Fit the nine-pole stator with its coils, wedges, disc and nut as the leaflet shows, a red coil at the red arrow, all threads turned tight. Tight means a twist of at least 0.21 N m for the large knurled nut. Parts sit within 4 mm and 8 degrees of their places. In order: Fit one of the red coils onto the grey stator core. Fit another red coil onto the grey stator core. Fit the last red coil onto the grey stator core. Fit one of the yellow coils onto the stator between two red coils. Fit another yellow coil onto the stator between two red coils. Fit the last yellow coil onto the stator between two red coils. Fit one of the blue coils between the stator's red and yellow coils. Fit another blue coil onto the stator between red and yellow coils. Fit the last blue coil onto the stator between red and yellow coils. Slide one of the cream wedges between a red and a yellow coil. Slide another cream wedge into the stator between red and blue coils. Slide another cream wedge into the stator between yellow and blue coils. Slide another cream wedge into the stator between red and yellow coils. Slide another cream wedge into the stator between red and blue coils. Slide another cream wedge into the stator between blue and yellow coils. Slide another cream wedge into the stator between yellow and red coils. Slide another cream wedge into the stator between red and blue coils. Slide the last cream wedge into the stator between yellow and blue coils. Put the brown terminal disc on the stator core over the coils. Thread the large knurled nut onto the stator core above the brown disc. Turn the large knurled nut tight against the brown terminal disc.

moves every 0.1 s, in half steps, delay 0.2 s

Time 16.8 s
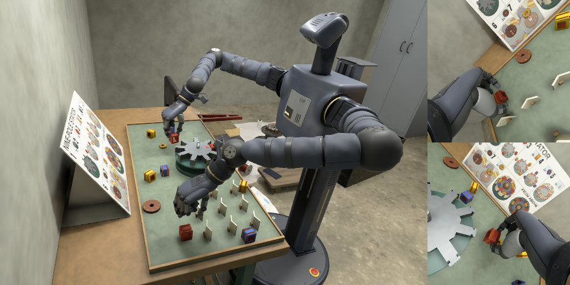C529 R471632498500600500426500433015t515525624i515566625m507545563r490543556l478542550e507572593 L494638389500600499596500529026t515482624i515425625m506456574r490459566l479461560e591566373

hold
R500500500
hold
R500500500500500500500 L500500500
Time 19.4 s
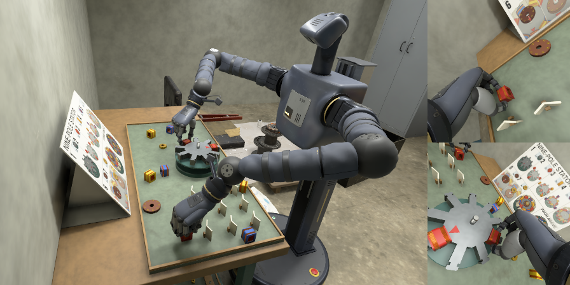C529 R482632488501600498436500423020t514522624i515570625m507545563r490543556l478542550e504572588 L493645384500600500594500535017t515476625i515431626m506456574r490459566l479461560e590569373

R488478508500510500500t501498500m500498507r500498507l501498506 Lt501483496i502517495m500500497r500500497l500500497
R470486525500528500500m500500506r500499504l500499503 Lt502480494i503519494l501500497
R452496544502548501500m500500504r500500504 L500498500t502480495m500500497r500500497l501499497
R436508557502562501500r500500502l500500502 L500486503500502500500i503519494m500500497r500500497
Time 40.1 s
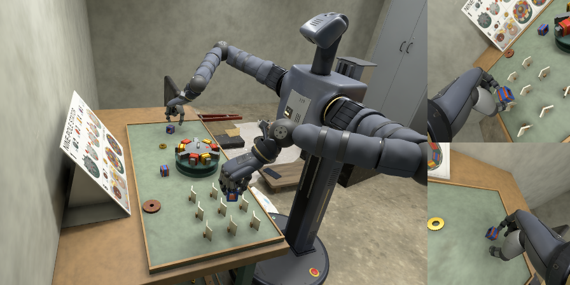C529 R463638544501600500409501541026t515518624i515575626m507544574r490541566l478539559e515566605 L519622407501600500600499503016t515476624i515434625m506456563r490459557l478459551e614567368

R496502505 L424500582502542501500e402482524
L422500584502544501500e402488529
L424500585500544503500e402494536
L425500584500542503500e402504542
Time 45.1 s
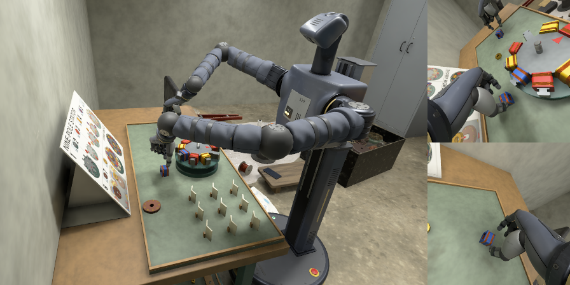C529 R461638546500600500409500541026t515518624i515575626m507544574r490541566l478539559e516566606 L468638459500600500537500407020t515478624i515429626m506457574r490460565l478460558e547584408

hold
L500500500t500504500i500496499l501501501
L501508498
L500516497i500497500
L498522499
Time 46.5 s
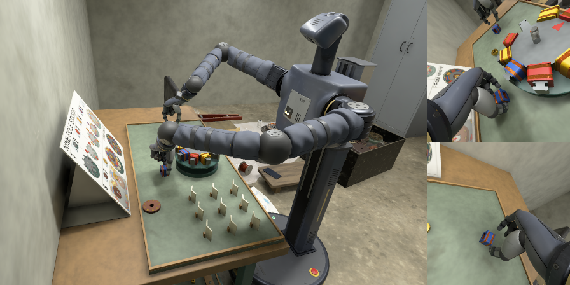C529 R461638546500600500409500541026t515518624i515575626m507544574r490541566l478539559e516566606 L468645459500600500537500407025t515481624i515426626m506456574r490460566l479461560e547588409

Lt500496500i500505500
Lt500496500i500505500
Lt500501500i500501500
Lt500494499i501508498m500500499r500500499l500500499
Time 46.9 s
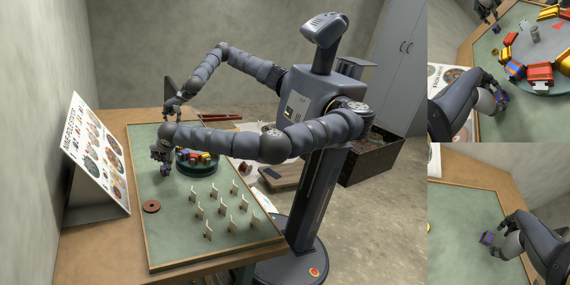C529 R461638546500600500409500541026t515518624i515575626m507544574r490541566l478539559e516566606 L468645459500600500537500407017t515476624i515431626m506456574r490460566l479461560e547588409

Lt501486496i502515495m500500497r500500497l500500497
Lt502480494i503520494
L501498498i502518494m500500497r500500497l501500497
L503484500t502480494m500500497r500500497l501499497
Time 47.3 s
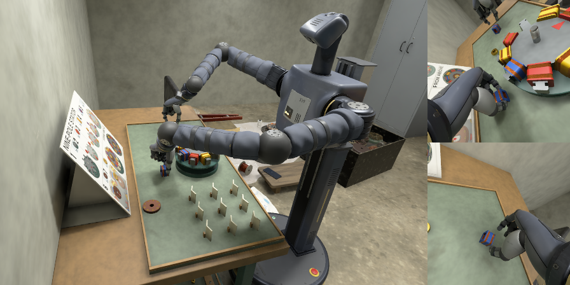C529 R461638546500600500409500541026t515518624i515575626m507544574r490541566l478539559e516566606 L468645459500600500537500407015t515475624i516433625m506456572r490460564l479461557e547588409

L500464500m500500497
L500436500i503519495m500500497r500500497l500500498
L504412501500502500500t501481495m500500497r500499497l500500498e501452493
L519406502500508500500e507448488
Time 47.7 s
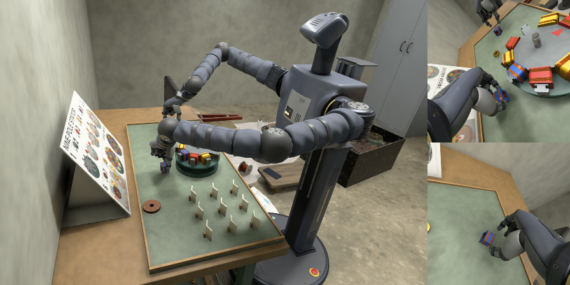C529 R461639546500600500409500541026t515518624i515575626m507544574r490541566l478539559e516566606 L468638459500600500537500407015t516474624i515433625m506456568r490460561l479460554e547585408

L539418506500516500500i502519494m500500497r500499497l500499498e515458478
L571446511500526500500e524476463
L596472515501536498500e535488454
L610492516501542498500m500499498r500499499l500499499e539498452
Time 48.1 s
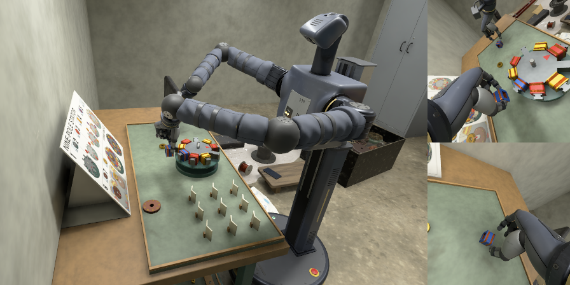C529 R461638546500600500409500541026t515518624i515575626m507544574r490541566l478539559e516566606 L476621460499600500526500403015t515474624i515433625m506456564r490459557l479460552e551576403

L614498517500546500500e538500456
L619500518501546498500e533508462
L617500520500546497500r499499499e532508467
L609504518500542497500e526506474
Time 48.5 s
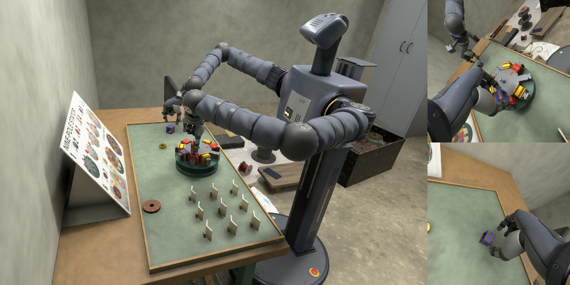C529 R461638546500600500409500541026t515518624i515575626m507544574r490541566l478539559e516567606 L501620464499600500494500400016t515474624i515433625m506455563r490458556l478459551e559576393

L597512516501538498500e522508479
L568534511501526498500
L537554504500516497500
L514554501
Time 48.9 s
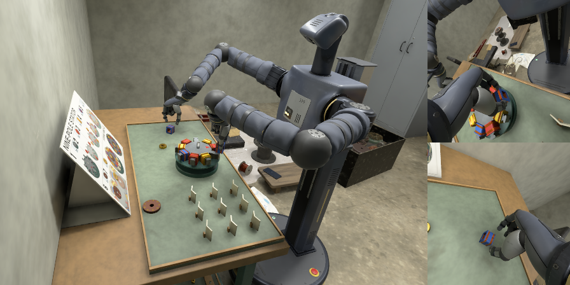C529 R461638546500600500409500541026t515518624i515575626m507544574r490541566l478539559e516567606 L521623467499600500468500405016t515474624i515433625m506455563r490457556l478459551e564578388

L504540501
L502522501
hold
hold
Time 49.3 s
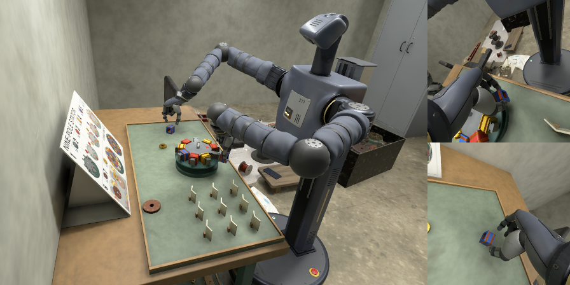C529 R461638546500600500409500541026t515518624i515575626m507544574r490541566l478539559e516567606 L523632467500600500465500406016t515474624i515433625m506455563r490457556l478459551e564583388

hold
R500508500 L496500502503502503500
R500516500 L490500502
R500524500 L487500503503500503500
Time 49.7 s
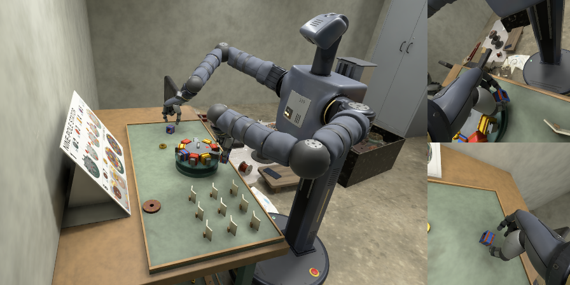C529 R461639546500600500409500541026t515518624i515575626m507544574r490541566l478539559e516567606 L522632467500600501464501407016t515474624i515433625m506455563r490457556l478459551e564583388

R501526498 L485498506502500501500
R501522498 L481498508
R500514500 L477498510
L474500510
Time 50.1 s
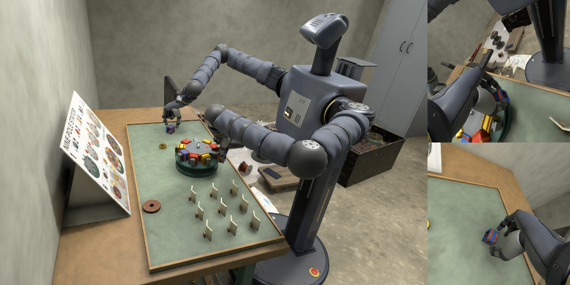C529 R461644545500600500409500541026t515518624i515575626m507544574r490541566l478539559e515569605 L519632468499600502464502407016t515474624i515433625m506455563r490457556l478459551e562584390

L471500510e478492521
L475498508
L481498508
hold
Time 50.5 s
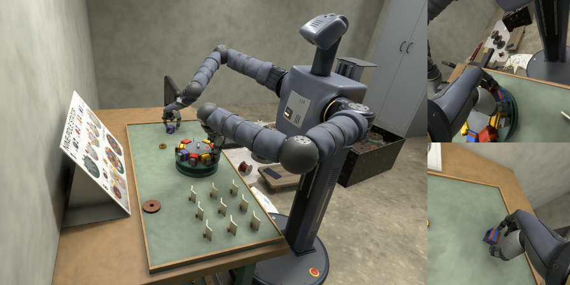C529 R461645545500600500409500541026t515518624i515575626m507544574r490541566l478539559e515570605 L513632470499600502464501407016t515474624i515433625m506455563r490457556l478459551e558583394

L497500500
hold
hold
R500502500t500504500i500495500 L499500502t501485496i502514496
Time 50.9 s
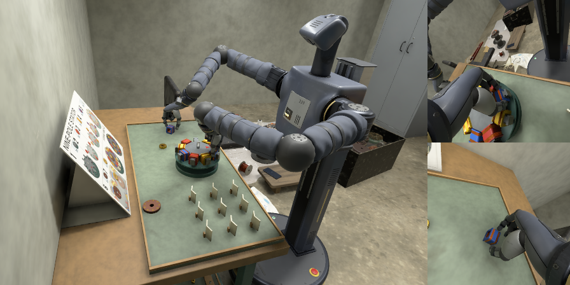C529 R461645545500600500409500541026t515518624i515575626m507544574r490541566l478539559e515569605 L512632471499600502464501407016t515474624i515433625m506455563r490457556l478459551e557583395

Rt500505500i500494500 Lt500495499i501505499
R500502500i500494500 Lt500501500i500499500
Rt500504500i500494500 L497498500t500502500i500498500
Rt500504500i500494500 L499488502t500502500i500497500
Rt500504500i500496500 L500478500
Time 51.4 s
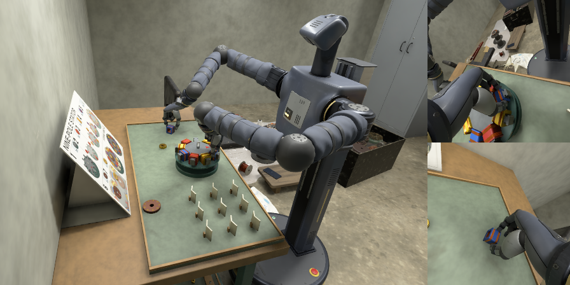C529 R461645545500600500409500541018t515523624i515569626m507544574r490541566l478539559e515570605 L512632471499600502464501407019t516476624i515431626m506455563r490457556l478459551e557583395

Ri501494498 L502472494500496500500i500499500
Rt501511497i502487496m500500497r500500498l501500498 L503470487500486500500i500499500m500501502r500501501l500501501
Rt502518495i503480494r500500497 L504480470500466500500m500501506r501503503
R501498498t502521494i503481494m500500497l501500497 L506494451500444500500m500502507r500502506l501502505e558482447
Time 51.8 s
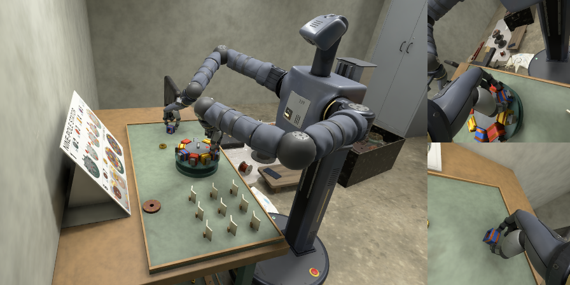C529 R461645545500600500409500541016t515523625i515566625m507544574r490541565l478539559e515570605 L512626470499600502468501405020t515477624i515429626m506455563r490458556l478459551e558581393

R504484495500498500500i503480494m500500497r500500497 L509500435498428499500m500501507r500501505l501501504e581476434
R509468489500496500500m500500497r500500497l501500498 L509500428500420500500m500500506e589480438
R523448472500488500500m500500497l500500498 L510502426500416500500m500499503r500500502l500500502e594478444
R540438450502478501500m500500497r500500497l500500498 L510504426500414500500m500500502r500500502e589474456
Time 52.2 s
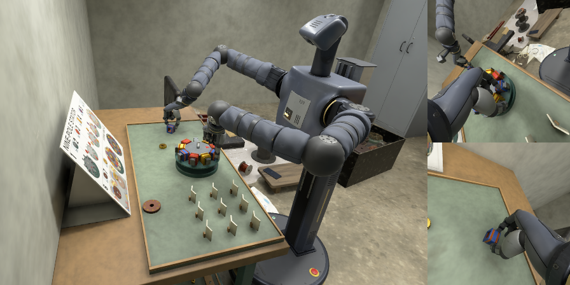C529 R461642544501600500408501539015t515524624i516566625m507544569r490541562l479539556e515568605 L513626457498600500518501402020t515478624i515428626m507457572r490460562l478460555e574576380

R556450427502468501500 L510506426500414500500m500500501r500500502l500500502
R566472415500464500500m500500497r500501497l500501498 L510510426501416498500r500500502
R568490409498462499500 L509514428501416498500r500500502l501500502
R568498409498460499500m500500497r500501498l500501498e477480456 L508512427501414498500r500500502
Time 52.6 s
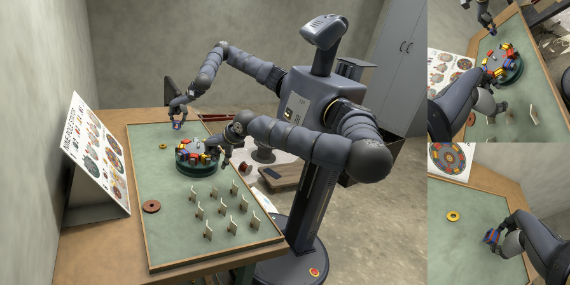C529 R472632530500600500402500519015t515524624i516566626m507544566r490541559l479540554e514564602 L515627441499600500573501432020t515478624i515428626m507457574r490460564l478461558e592572372

R567500413500462500500 L508510427500414500500
R564498420500466500500 L508512427498414499500l500500501
R549500439498474499500m500501499r499501499l500501499 L508512429498418499500e513502497
R529500461498482499500 L507510434500424500500e504498501
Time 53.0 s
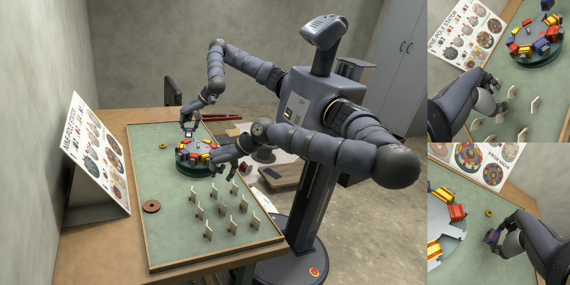C529 R487632511500600501400500491015t515524624i516566626m507544563r490542557l478541552e508560591 L517630425499600500599501488020t515478624i515428626m507457574r490460566l479461559e602573369

R514500483 L505508453500442500500
L503506471498464499500
L501502486498482499500
L501500496498494499500
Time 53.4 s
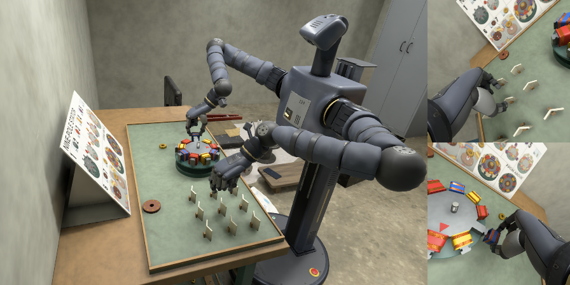C529 R491632506500600500401500483016t515524624i516566626m507545562r490542556l478542551e507560587 L518632414499600500595501531020t515478624i515428626m507457574r490460566l479461560e603573369

hold
hold
R500500497497500500500
R498502493
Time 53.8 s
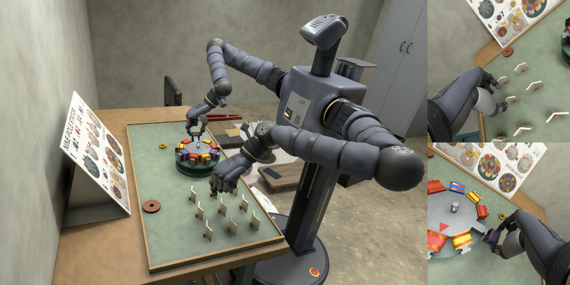C529 R491632506500600500401500483016t515524624i516566626m507545562r490542556l478542551e507560587 L518632414500600500594500534020t515478624i515428626m507457574r490460566l479461560e602573369

R500500490497502500500
R503500484
R505500478
R506498474
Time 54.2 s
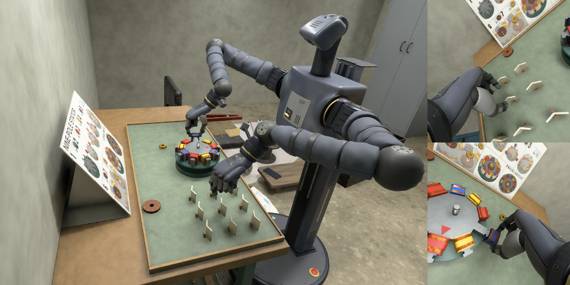C529 R491632503500600498401499484016t515524624i516566626m507545562r490542556l478542551e506560585 L518632414500600500594500533020t515478624i515428626m507457574r490460566l479461560e602573369

R505498471
R505500471
R504500475
R503498480
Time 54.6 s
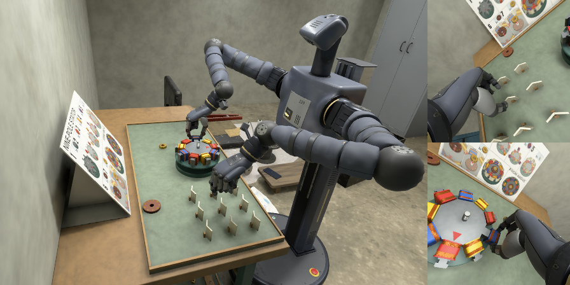C529 R492632497500600498401500484016t515524624i516566626m507545562r490542556l478542551e504559579 L518632414500600500594500533020t515478624i515428626m507457574r490460566l479461560e602573369

hold
hold
R502500501
hold
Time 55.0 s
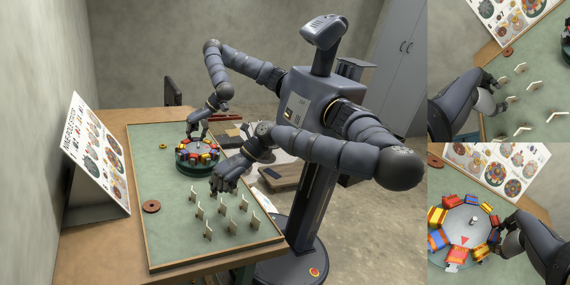C529 R492632495500600498401499484016t515524624i516566626m507545562r490542556l478542551e503559576 L518632414500600500594500533020t515478624i515428626m507457574r490460566l479461560e602573369

R500500500
Lt500504501i501495501m499500505
Lt499514502i502485502m499495523
Rt503520494 Lt500525501i505476501m498472544
Lt500528498i506477499m498449544
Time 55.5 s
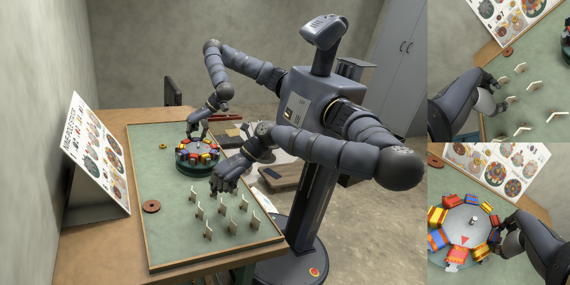C529 R492632495500600498401499484016t515524624i516566626m507545562r490542556l478542551e503559576 L518632414500600500594500533024t515480625i516425626m506457577r490460566l479461560e602573369

Lt500521497i506482497m500445526
Li504490497m503467506
Lm502483499
hold
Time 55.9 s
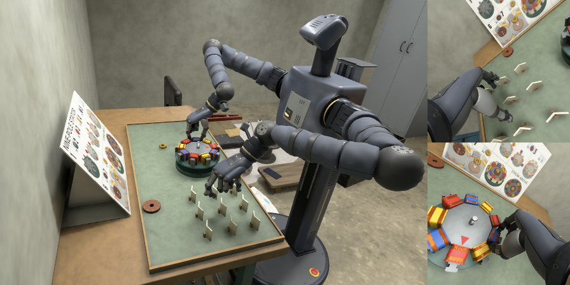C529 R492632495500600498401499484015t515525624i516566626m507545562r490542556l478542551e503559576 L518632414500600500594500533095t515510624i522398625m504404626r490460566l479461560e602573369

hold
hold
hold
hold
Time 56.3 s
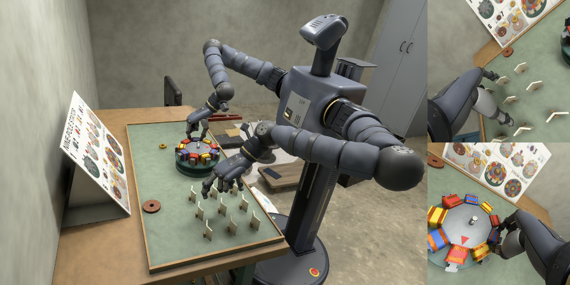C529 R492632495500600498401499484015t515525624i516566626m507545562r490542556l478542551e503559576 L518632414500600500594500533096t515512623i523397625m506394625r490460566l479461560e602573369

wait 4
R501500498t502514497i501486496 Lt500490501i500503500m500506500
Rt500504499i500496499 L500502500t500483501i500510500m500513500
Rt500499500i500501500 Lt500485501m500513500
R500496497t500498500i501502500 L500504500t500487500i501506498m500512500
R501484498t501497500i501503500 L500506500t500486500i501508499m500512500
R500468503500498500500 L500506500t500486500i500512500m500512500
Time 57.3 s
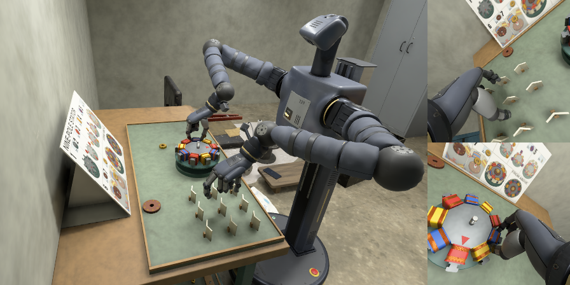C529 R492632494500600498401499484019t515523624i515568626m507545562r490542556l478542551e503559576 L518632414500600500594500533072t515495624i523408625m506408625r490460566l479461560e602573369

R495442516501494498500t500499500i500502500m500500501e519470533 L500506500t500488500i500513500m500512500
R488422531501486498500t500501500i500502500m500499505r500498503l500499501e532466562 L502506501t500490500i500512500m500512500
R478428559500474500500m500498507r500498506l501498505e545490600 L502506501t500492500i500512500m500512500
R470448586500464500500i499501500m500498507l500499504e558518629 L502506501t500491500i500512500m500512500
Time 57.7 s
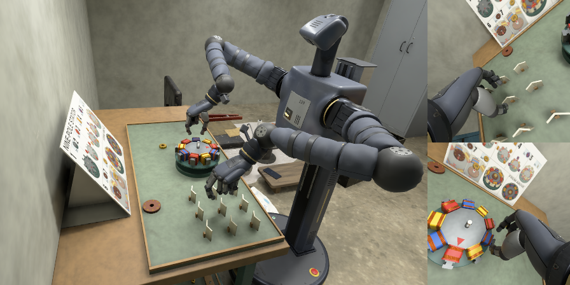C529 R491620498500600498402500479021t516521624i516571626m507544564r490542557l478541551e507554583 L518634414500600500594500533041t515479624i524423625m506424625r490460566l479461560e602574369

R464472602500458500500t499501500i499500500m499500506l500499503 L499504502t500498500i500505500m500504500
R460490607502454501500m499501504r500500502l501499504 L499504502t501495499i500502499m500502499r500500499l500500499
R461498602502456501500m500500502r500500502l501499504 L500506500t500498500i500503500m500503500r500499500l501500500
R466500593502460501500m500500502r500500502 L501508498t500497499i500503500m500502500
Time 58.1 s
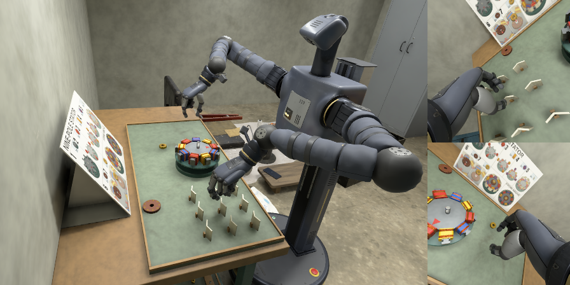C529 R484613518501600499413500451020t515522624i515572626m506543572r490540562l478539556e521562610 L518635414500600500594500533025t515472624i524433625m506433625r490460566l479461559e602574369

R475500570502468501500r500500502 L501508498t501490497i499506499m500505498r500500498l500500498
R484500546502480501500m500501501r500500502 L500506500t500501500i499500500m501500500r500501500l500501500
R491500521502490501500 L500506500t500495499i500502499m500503499r500500499l500500499
L501506498t499504502i501500501m500500502r500500501l500500501
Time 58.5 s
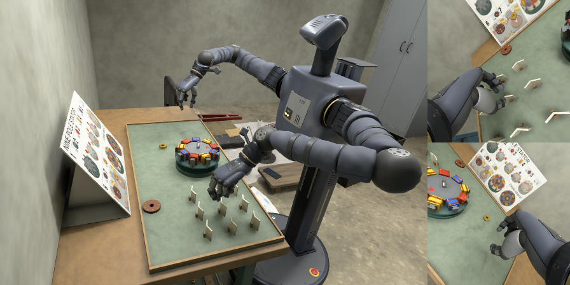C529 R478613534500600499426500432020t515522624i515572626m506543574r490540565l479539559e532571622 L518636414500600500594500533013t516465622i523437625m506437624r490460565l479461558e602575369

L501506498t500498500i500501500m500501500
L500506500t500503501i500500501m500500501l500500501
hold
L500502500
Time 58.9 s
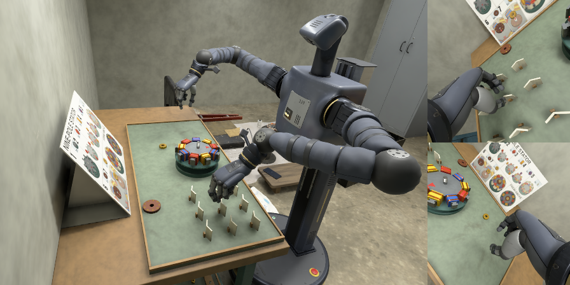C529 R478613534500600500427500431020t515522624i515572626m506544574r490540566l479539559e533572622 L518638414500600500594500533014t515467624i523437625m506438625r490460566l478461559e602575369

hold
hold
hold
L501514498t500496500i500506500m500505500
L501528498501502498500
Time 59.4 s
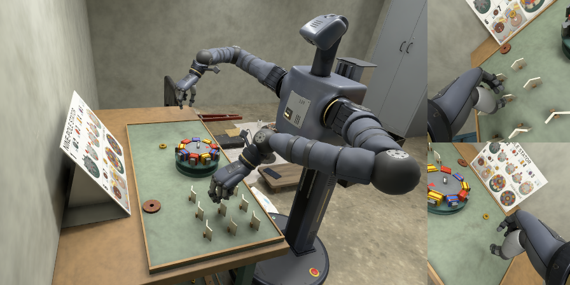C529 R478613534500600500427500431020t515522624i515572626m506544574r490540566l479539559e533572622 L518638414500600500594500533016t515469624i524437626m506438625r490460566l478461559e602575369

L501528498i500506500m500505500
L500518500t500496501i500506500m500505500
L500508500i500506500m500505500
Lt500496500i500505500m500506500
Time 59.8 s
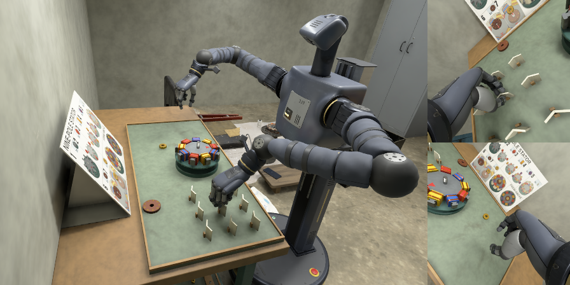C529 R478613534500600500427500431020t515522624i515572626m506544574r490540566l479539559e533571622 L518643413501600500595499533006t515464624i524444626m506444626r490460566l478461559e601578369

Lt500494499i500503499
Lt500494498i499504498m500502498
Lt501489496i498506497m500504497r500500497l500500498
L500498500t501485494i498508497m499506496l501500497
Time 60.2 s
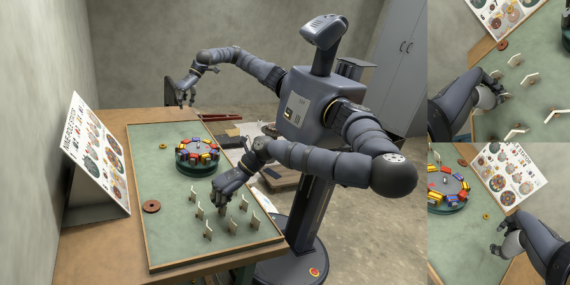C529 R478613534500600500427500431020t515522624i515572626m506544574r490540566l479539559e533571622 L518644413500600500595500533000t515461625i524448626m506448626r490460566l478461559e601578369

L500486500r500500497
L499468502499498502500r500500497l501499497
L497438510499490502500r500500497
L491416524497480503500t502487495r500500497l500500498e467458512
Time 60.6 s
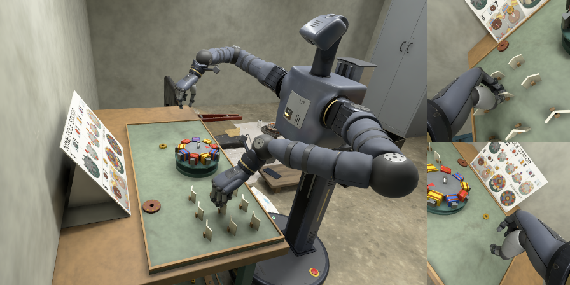C529 R478613534500600500427500431020t515522624i515572626m506544574r490540566l479539559e533571622 L518640413500600500594500533000t515460624i524449626m506448625r490460562l479461556e602577369

L482414545495464506500r500500497l500500498e427450526
L473426563495446509500e387450548
L468454575492436509500m500506497r500499498l500499498e360458569
R499500502 L466478578490432510500e351462593
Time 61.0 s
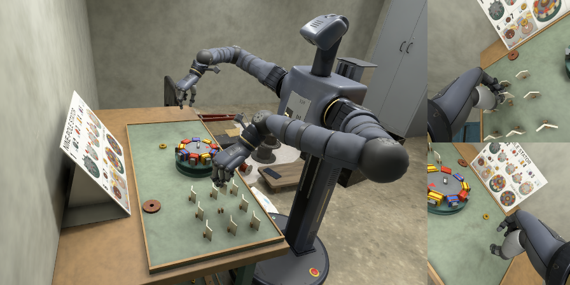C529 R478613534500600500427500431020t515522624i515572626m506544574r490540566l479539559e533571622 L515623422496600497582505556000t515460624i524449626m505448625r490460559l479460553e588567374

L465494579489432507500e358452619
L465500579488432506500i497508497r500499499l500499499e374442640
L466500578485432506500e394446654
L466500578485432503500e415456660
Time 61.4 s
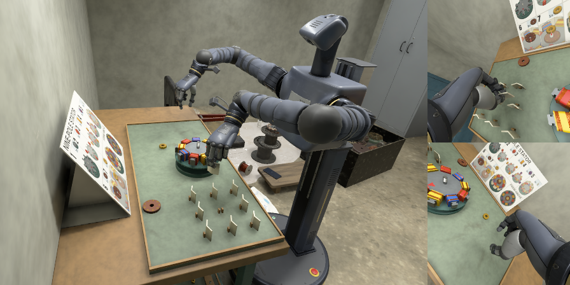C529 R478613534500600500427500431020t515522624i515572626m506544574r490540566l479539559e533572622 L507621438494599487544515588000t515460624i524449626m506448625r490459557l478459552e559557399

L467500573486434502500r499499499e432484651
L469500567487440503500e448508635
L476504552492454501500e469512603
L485506534494472501500e484506571
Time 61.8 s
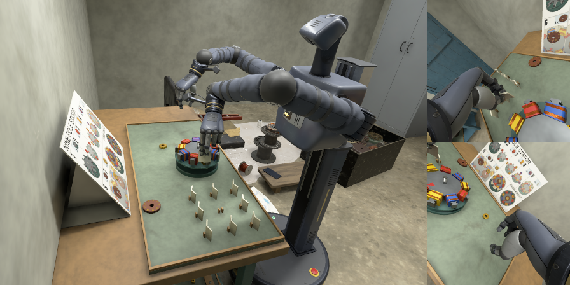C529 R478613535500600500427500431020t515522624i515572626m506544574r490540566l479539559e533572622 L500620454501597474497526597000t515460624i523449626m506448625r490458556l478458551e544553431

L494504513497488500500e494500536
L499500502
L501498498502500501500
hold
